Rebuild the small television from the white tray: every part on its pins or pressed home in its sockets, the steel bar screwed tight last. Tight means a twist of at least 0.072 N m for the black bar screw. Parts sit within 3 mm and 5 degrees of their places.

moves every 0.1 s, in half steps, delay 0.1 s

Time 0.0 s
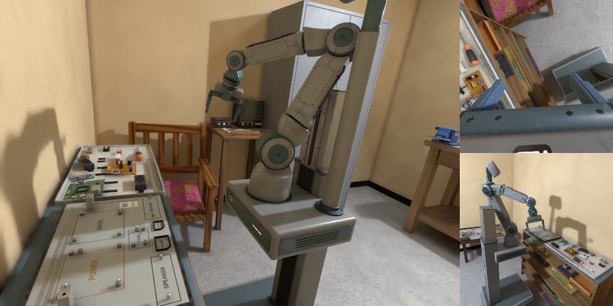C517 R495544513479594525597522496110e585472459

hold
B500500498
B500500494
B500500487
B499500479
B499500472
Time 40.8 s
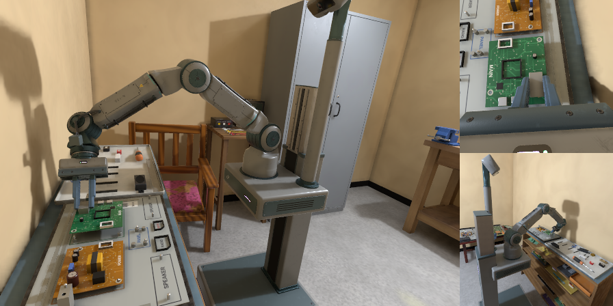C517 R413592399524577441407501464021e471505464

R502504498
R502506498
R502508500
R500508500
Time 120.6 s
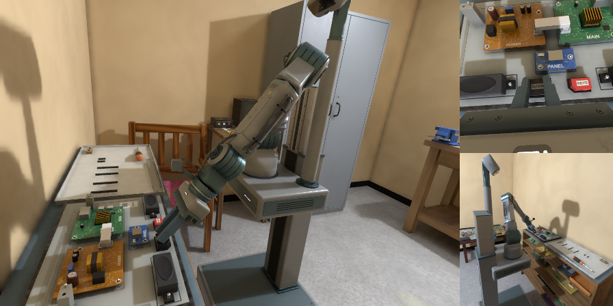C517 R466595379439575476464501593021e551491435

R500488504
R500470502
R498460504502502498503
R493464520502510494500
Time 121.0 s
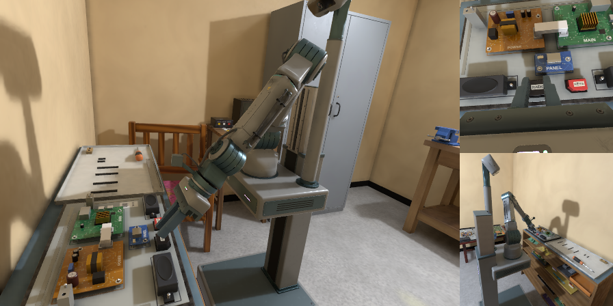C517 R466591379439575476464501593022e550489437

R485476540500520490506
R478490565500532486500
R472500583500540482507
R467506601499548478500
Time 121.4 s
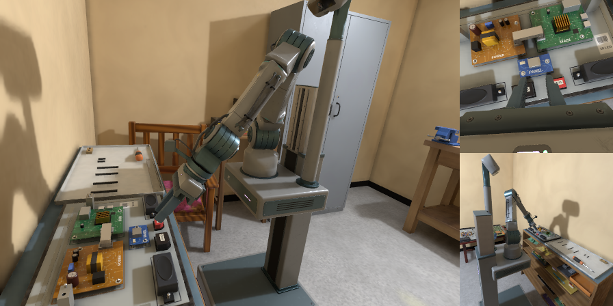C517 R461587392443581489485503599038e541481446

R463506615499556474508e441478534
R461506623499562470500e437482534
R461506625499562470508
R459506625495562472500
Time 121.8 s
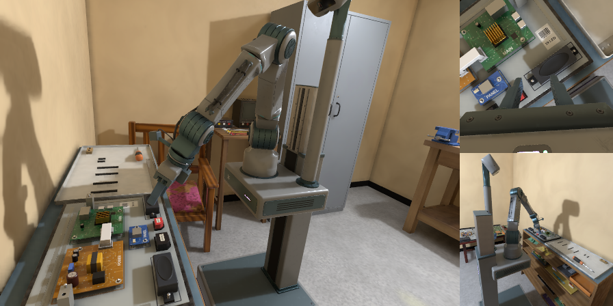C517 R453588417460591510529502596054e528476453

R461506623489562474508
R461504619483562476500
R461504617481562478508
R461504613479560481500e447496543
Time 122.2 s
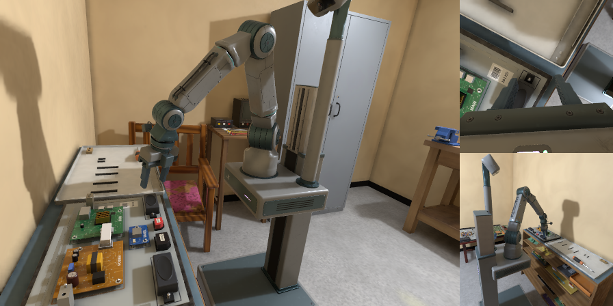C517 R444589443483598512569503573070e515474463

R463504605482558482505
R466502591484550484500
R472504575486540486500
R479510553490528490500
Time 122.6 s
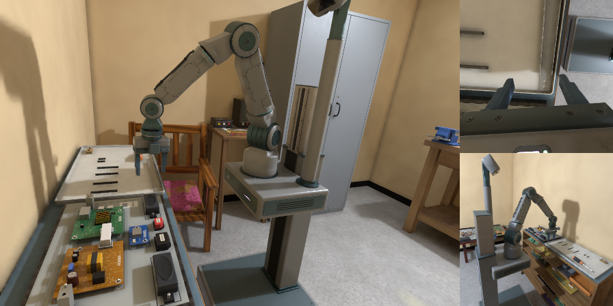C517 R437590463498600503591501542075e505474471

R489516530496518494500
R494512514
R498504504500502500500
hold
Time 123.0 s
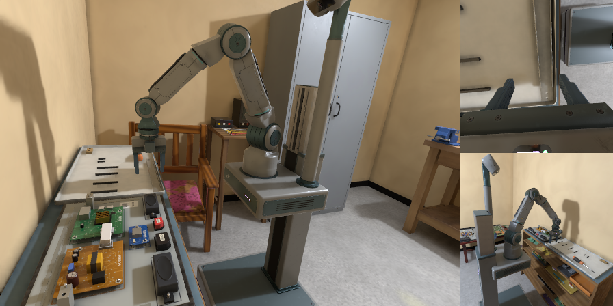C517 R435592467501600501594499535075e501476472

hold
R494504518500500500489
R489506538500500500473
R485510552
R483510556498498500484
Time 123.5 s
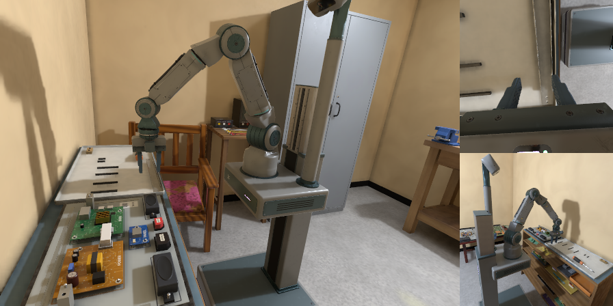C517 R433593472501600501594499535048e499476474

R484510558
R484510558500500502485e480506515
R483512556500500502500e478508513
R485516550500500500497
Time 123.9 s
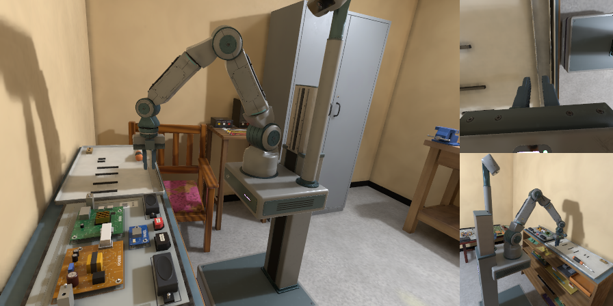C517 R430596484500600500594500535017e494477478

R489526536
R494534518
R498534506
R500526502
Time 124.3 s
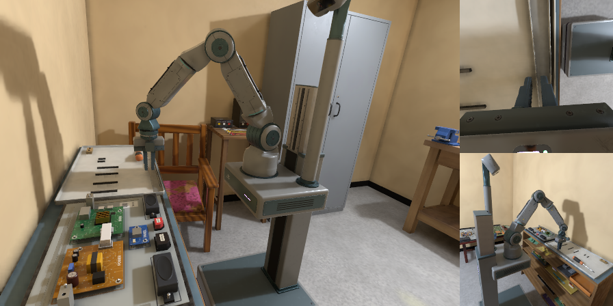C517 R428601491501600500594499535014e489479480

R500516500
hold
R500500500
hold
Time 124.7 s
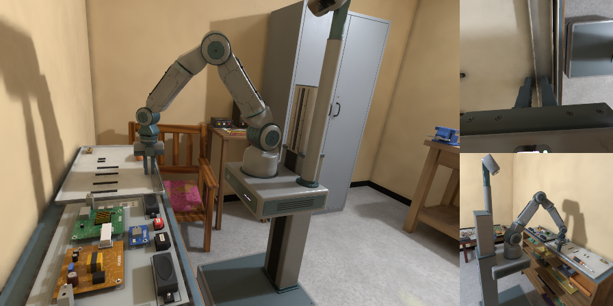C517 R428604491500600500594500535014e487481480

R500500500500500500486
hold
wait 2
R500498500
R500484500
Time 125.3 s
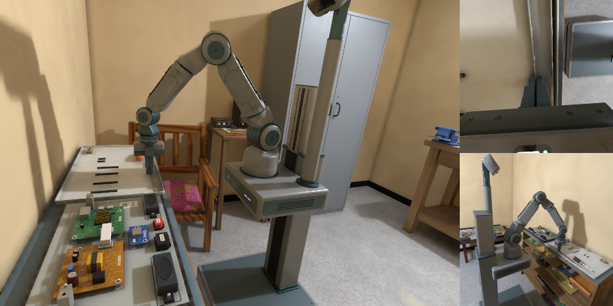C517 R428604491500600500594500535001e487481480

R500464500
R500442500
R502428498
R504422488
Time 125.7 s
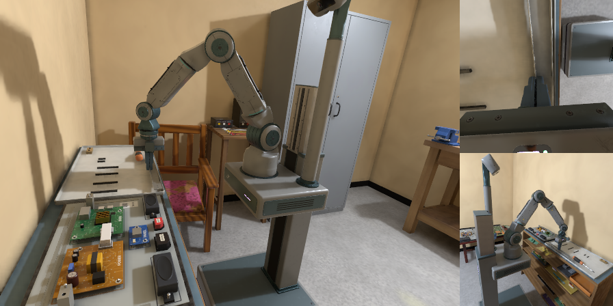C517 R428598491500600500594500535001e491478481

R507424474e550474499
R515444450500500500500e546482489
R520466427
R524486409
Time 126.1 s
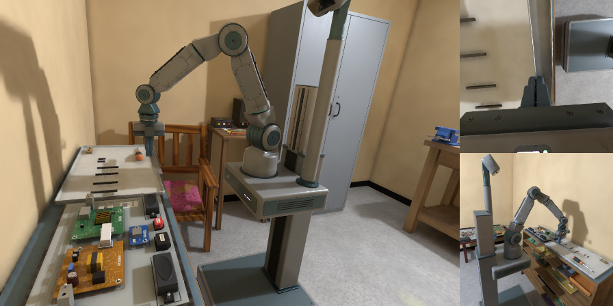C517 R430582483500600500594500535001e503472480

R525494401
R527500397
R529500397
R529500395e519506461
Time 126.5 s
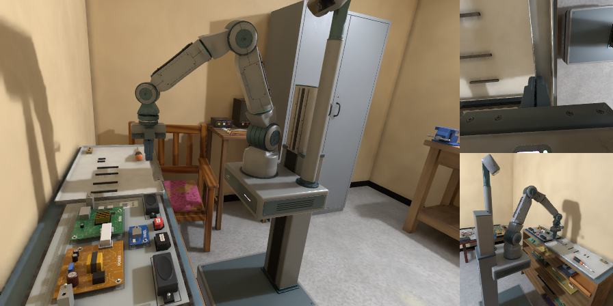C517 R435581465500600500594500535001e507472476

R527498395
R527498395
R527498397500502500500
R527500397
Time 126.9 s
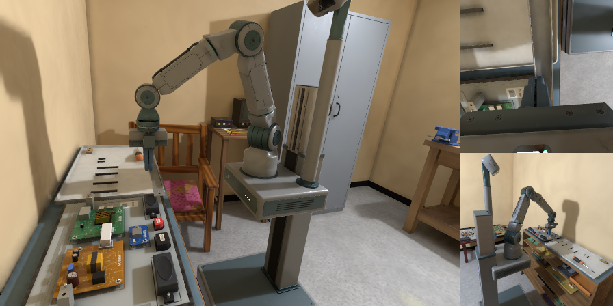C517 R442581440500600500594500535001e511474466

R529500397
R527498397e513518454
R527498397e513522450
R527500395e511526452
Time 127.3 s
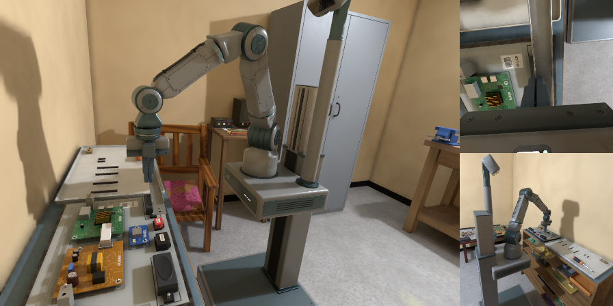C517 R448581417500600500594500534001e513478456

R527500397e507528454
R526498407e507528456
R522498417
R516498436
